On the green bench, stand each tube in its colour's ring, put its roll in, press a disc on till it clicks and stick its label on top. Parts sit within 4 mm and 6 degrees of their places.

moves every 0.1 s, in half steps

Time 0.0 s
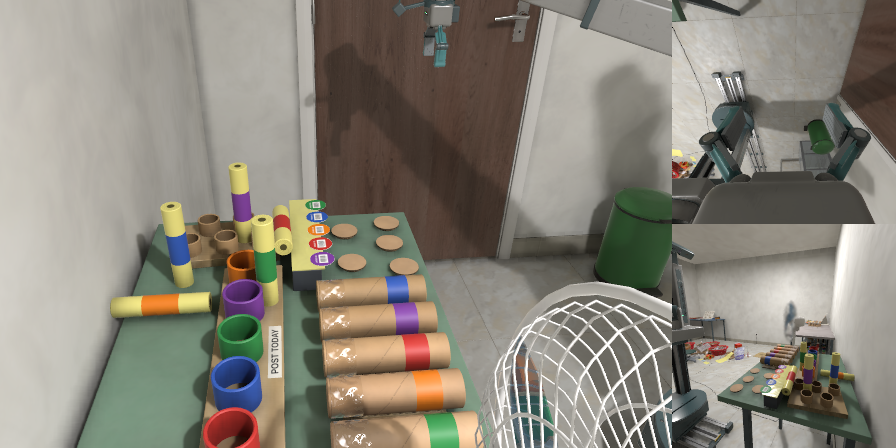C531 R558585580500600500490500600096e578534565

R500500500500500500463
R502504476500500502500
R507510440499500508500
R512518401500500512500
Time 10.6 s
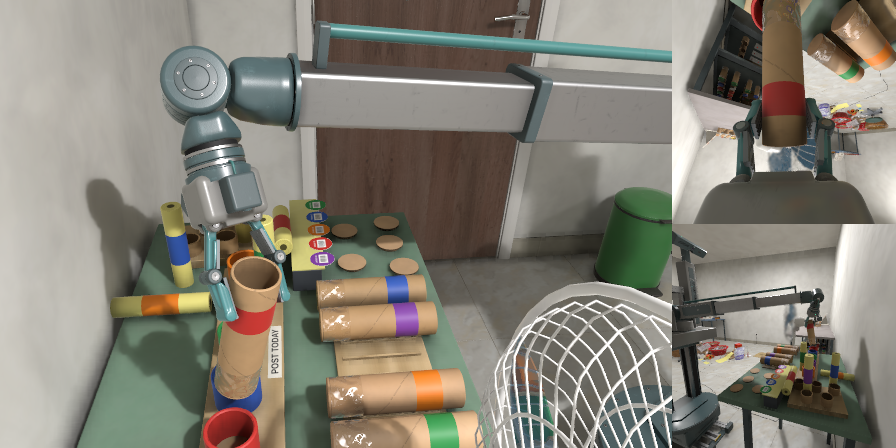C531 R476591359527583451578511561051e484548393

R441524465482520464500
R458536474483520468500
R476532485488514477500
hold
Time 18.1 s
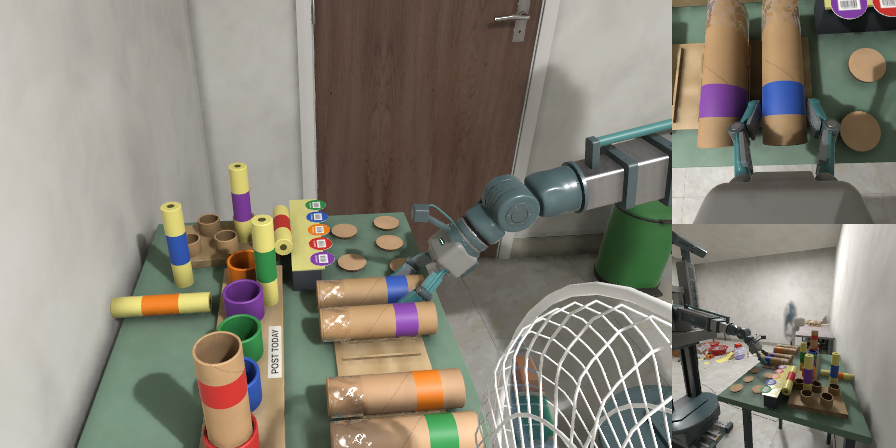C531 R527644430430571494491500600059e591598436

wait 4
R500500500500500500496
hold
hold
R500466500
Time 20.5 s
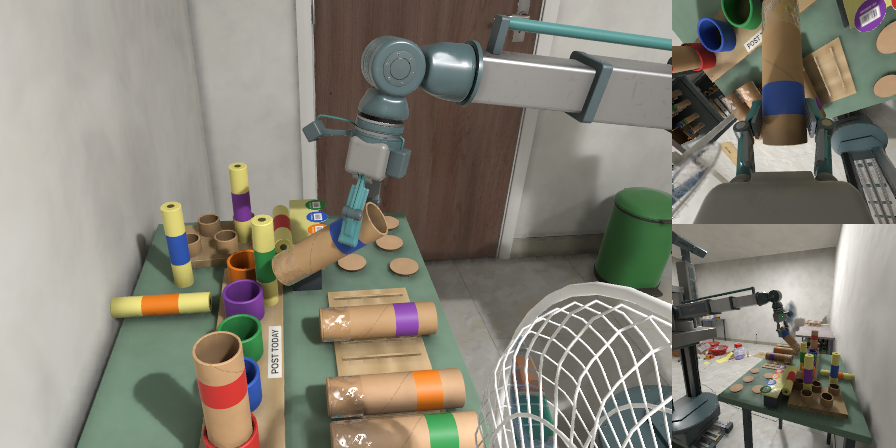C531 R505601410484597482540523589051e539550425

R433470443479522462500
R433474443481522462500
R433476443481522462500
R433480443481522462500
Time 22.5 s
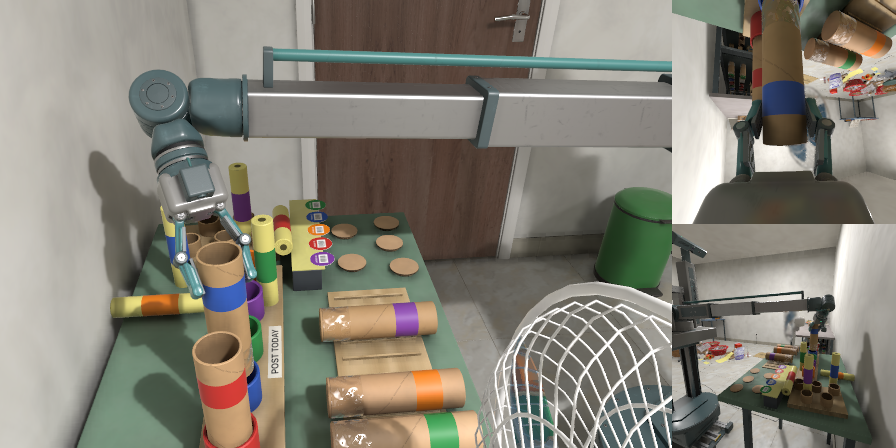C531 R466597376536570439586500551051e470559414

R500570500
R500572500
R500562500
R500548500502500500500
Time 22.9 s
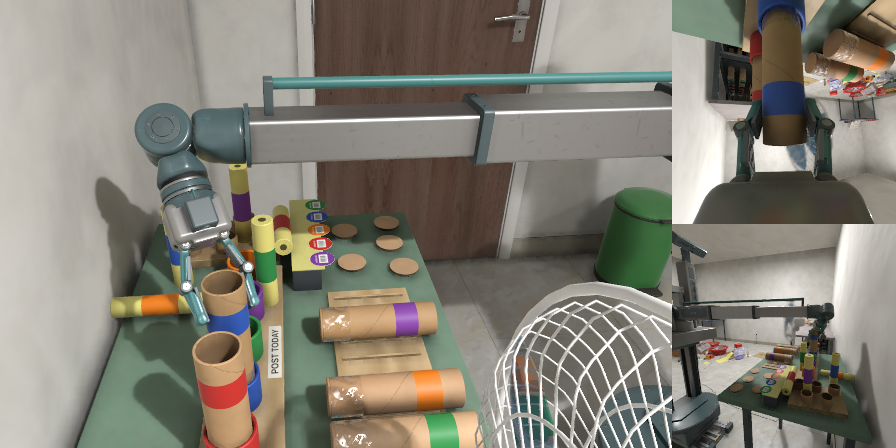C531 R466608376536570439586500551051e470569414

R500532500
hold
hold
hold
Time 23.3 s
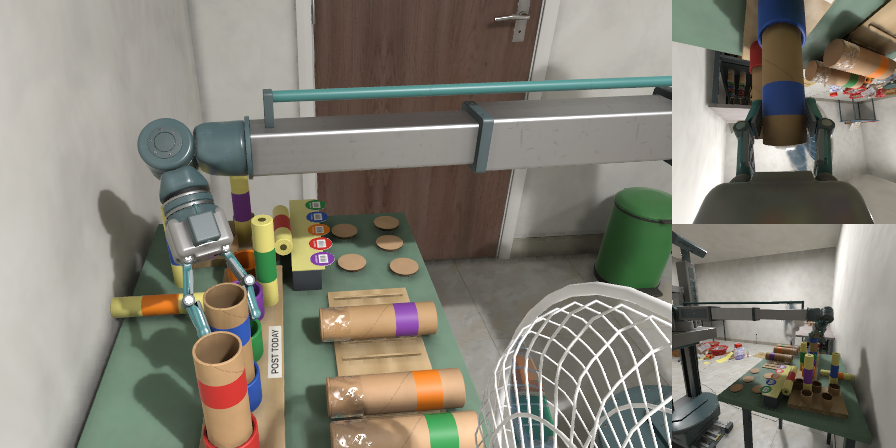C531 R466612376536571439586500551051e470572414

R500502500500500500513
hold
hold
hold
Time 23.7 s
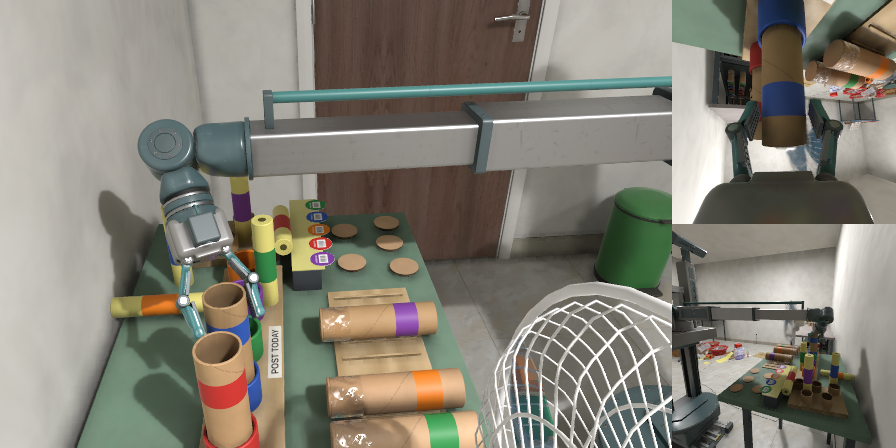C531 R466612376536571439586500551064e470572414

hold
hold
R497480506
R491446515
R490414523503496505500
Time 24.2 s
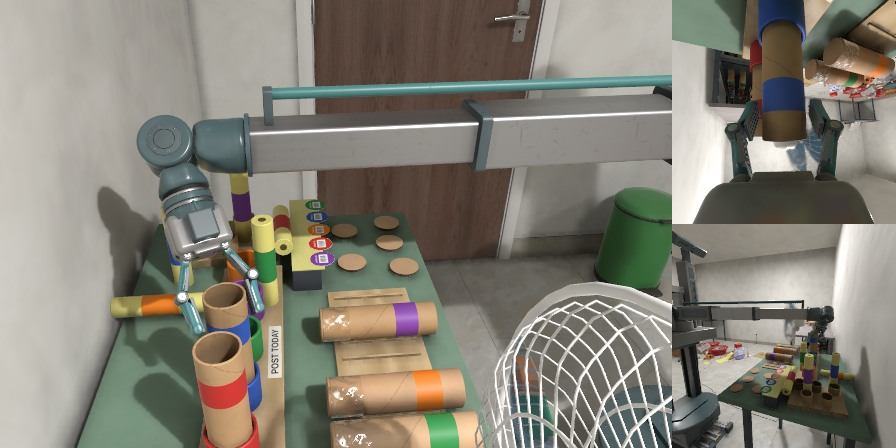C531 R465610376536571439586500551064e470570415

R491400525507490516500
R508406522514484525495
R530420514516480533500
R556440504520478536500
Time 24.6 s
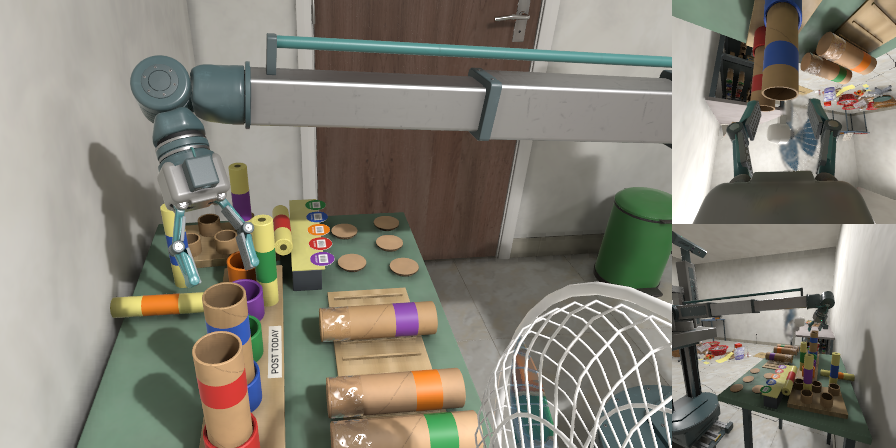C531 R466594380532578446582506557059e472552415

R574462495519478538500
R586484487519478538500
R590502486519478538500
R591512482520478536500
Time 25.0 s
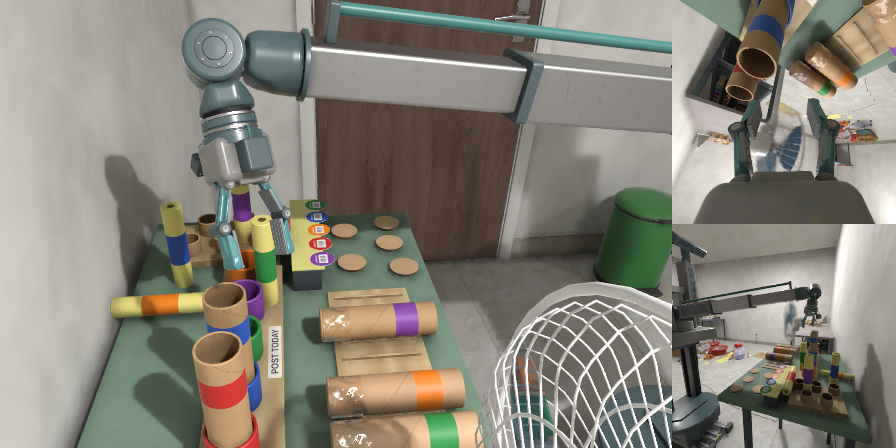C531 R479590379520589458572516568059e492543408

R589520480520476536500
R587526479520476536500
R586530477519476538500
R584532477519478538500
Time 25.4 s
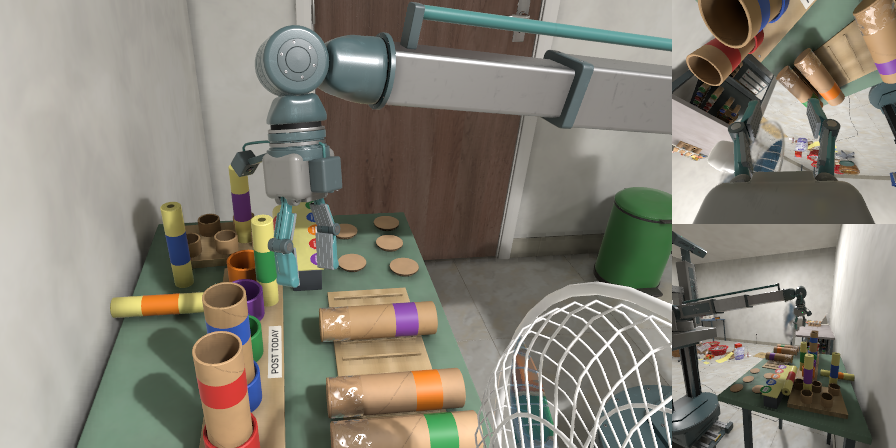C531 R493594376505595469558522578059e514543399

R584534477519478538500
R582536476519478538500
R582538476521478538500
R582540476519478538500
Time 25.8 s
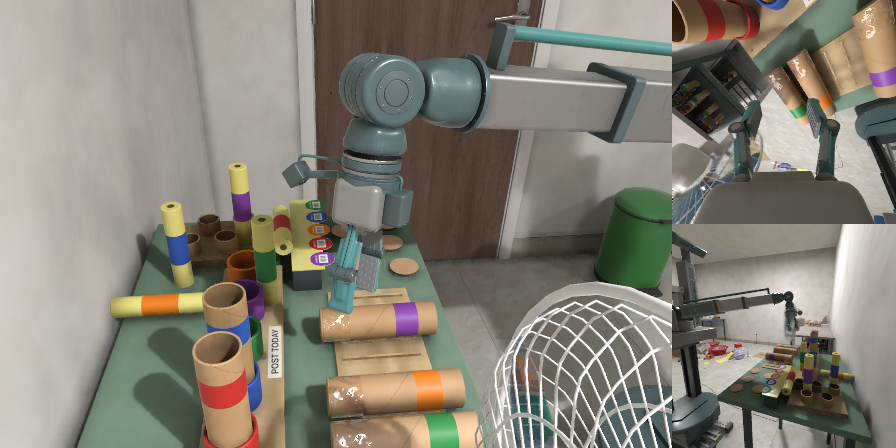C531 R506599372487597480542524587059e537548392

R580542476519478538500
R580544476520476536500
R578544474519476538500
R576546473519476538500
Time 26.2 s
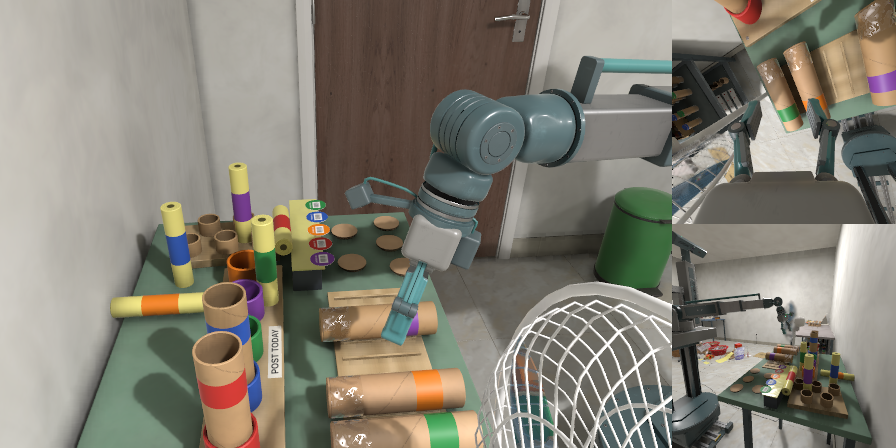C531 R519606368469594487525521594059e560556386

R576548475519478538500
R574548475519478538500
R574552475520478536500
R570554474519478538500
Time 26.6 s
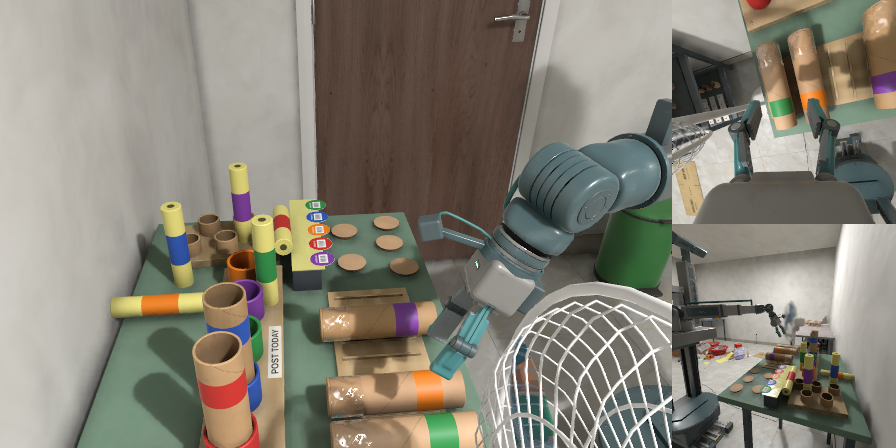C531 R532614364450586492509514599059e582567381

R568558474520478536500
R555560476520478536500
R541562477518480534500
R525552484513484527500
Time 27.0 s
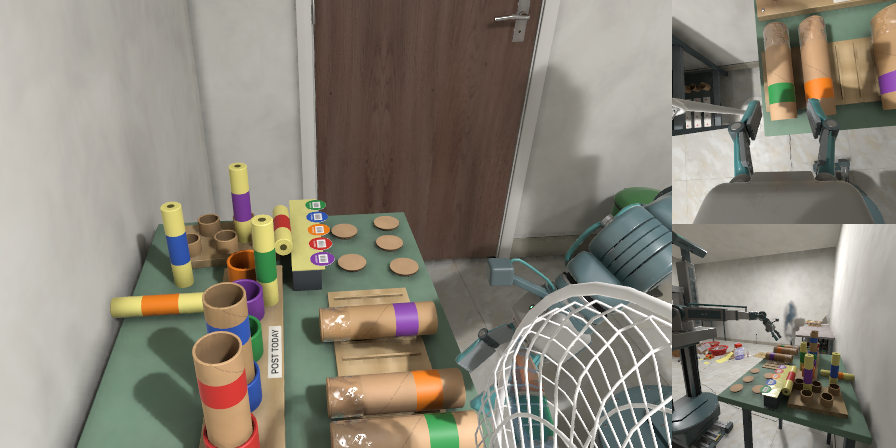C531 R541624360434575494495504600059e599580378

R512534490507490516500
hold
hold
hold
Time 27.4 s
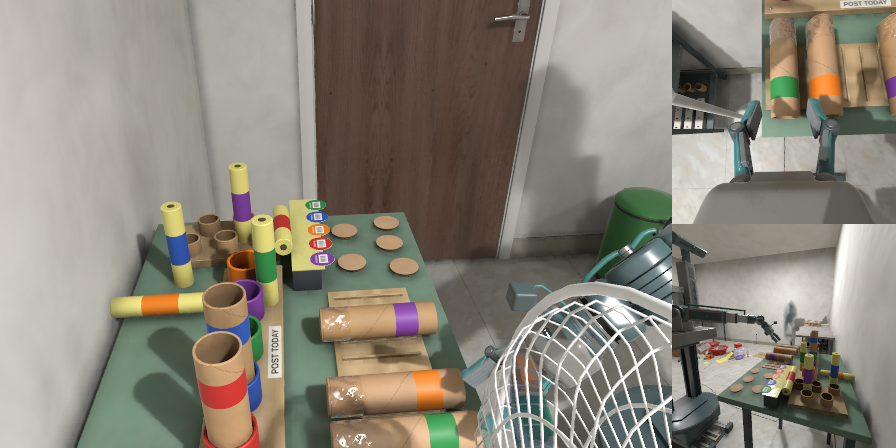C531 R543628359429570493491500600059e603586377

hold
R484530499
R468556498
R458574496
R460570497
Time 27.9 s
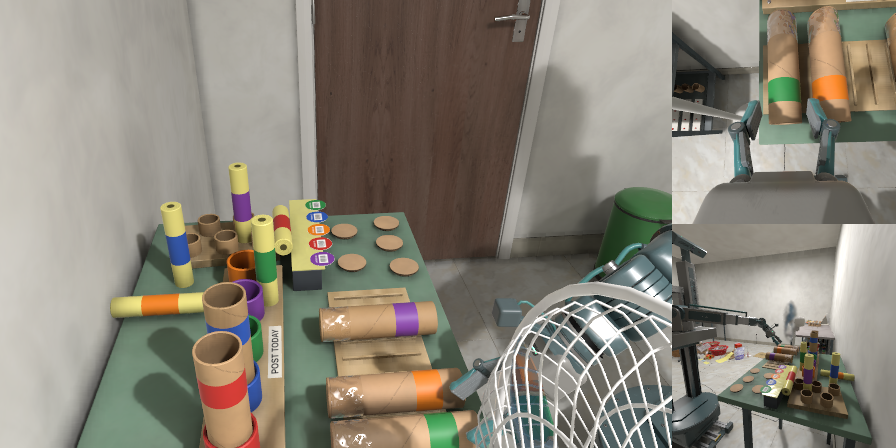C531 R539635358429571493491500600059e599591377

R468556496
R476542498
R486524499
hold
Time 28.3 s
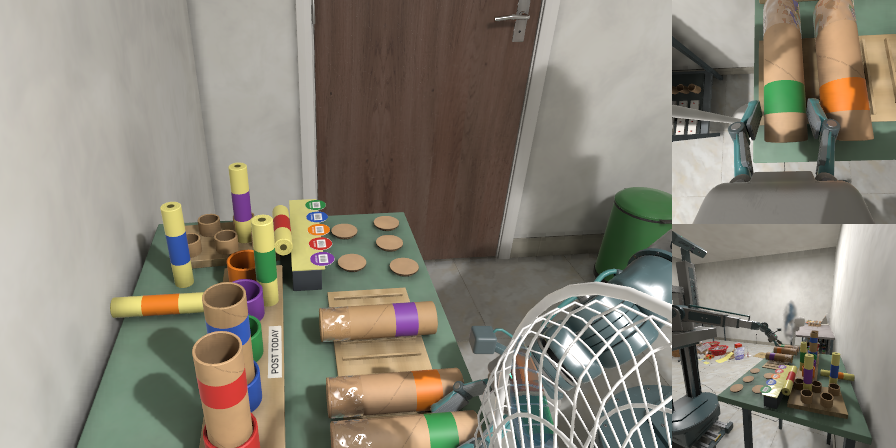C531 R534643358429571493491500600059e595598376

hold
R500502500500500500489
hold
hold
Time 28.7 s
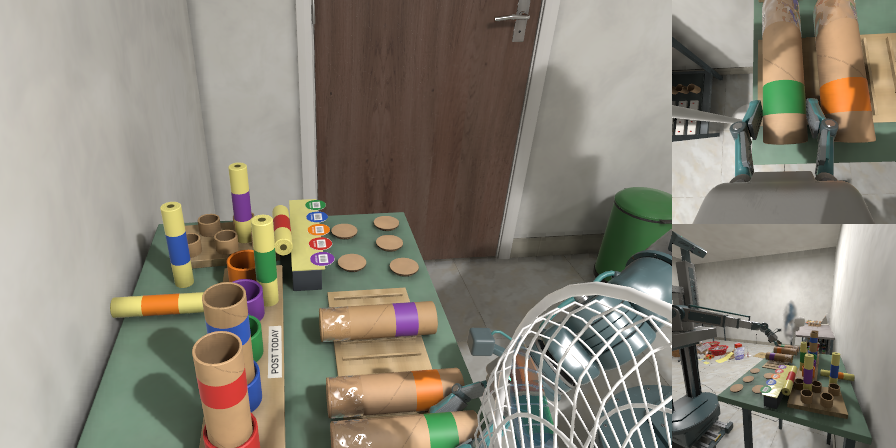C531 R534643358429571493491500600052e594599376

R500500500
hold
hold
R500464500
R500430500498500498500
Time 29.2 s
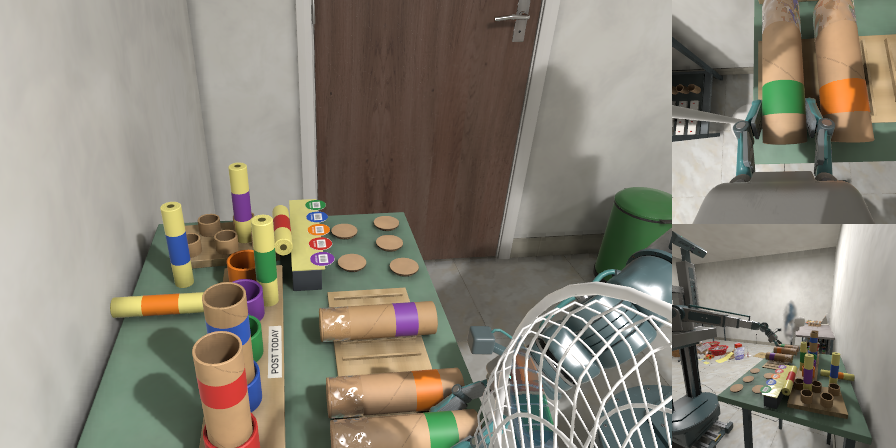C531 R534641358430571493491500600051e594598376

R497404504494506491500
R494398509489512482500
R486406520485518473500
R480412529482522466500
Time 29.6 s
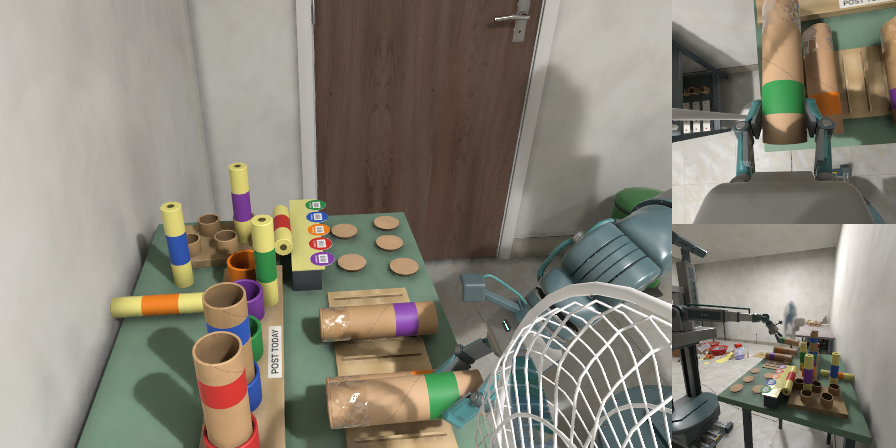C531 R533625360437578494498507600051e591582377

R471422537480524464500
R464428542478524463500
R455434545478524463500
R451438546478524463500
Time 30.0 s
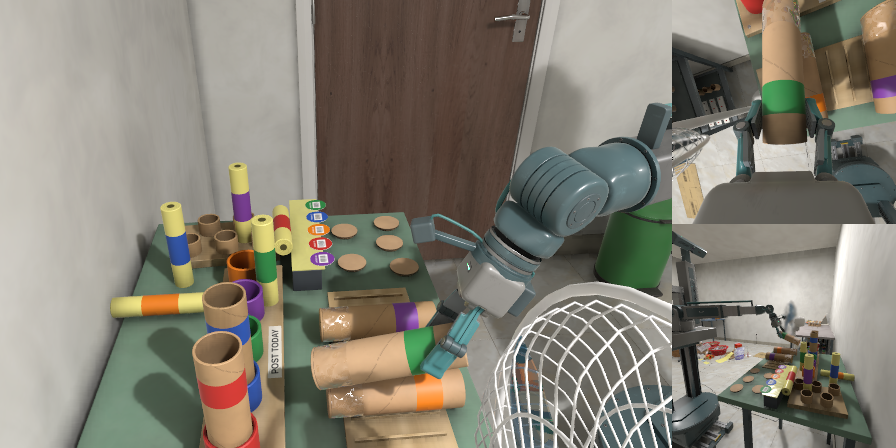C531 R527614367454588491514517598051e578567383

R445444545478524463500
R441448546478524463500
R437452545478524463500
R435454545480526464500
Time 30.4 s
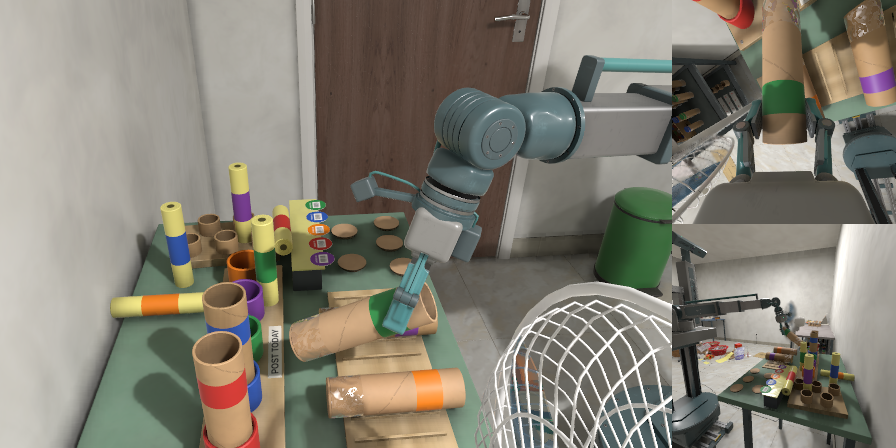C531 R517605374472595485531524592051e559556391

R433456543480524464500
R429460542480524464500
R427462542478524463500
R425466541478524463500
